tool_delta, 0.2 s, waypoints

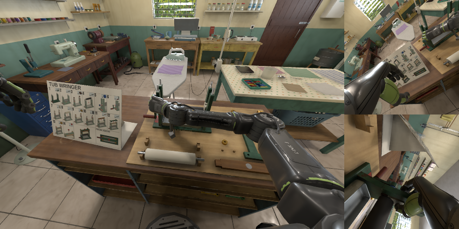R -64 372 498, 9 38 92, -99 -2 11, 25, tips 16 27 124, 21 67 125, 4 67 125, -13 61 122, -28 64 109. L -372 185 197, 0 100 0, -12 0 -99, 44, tips 15 -18 124, 21 -76 126, 4 -77 125, -13 -77 122, -28 -79 109. Base. Head -8 42. Camera 527, 0 67 74, 100 0 0

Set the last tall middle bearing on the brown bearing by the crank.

R499500500500500500512t500494500i500506500m500505500r500511500l500511500 L500500500t500500500r500500500l500500500 B500500501 E500500
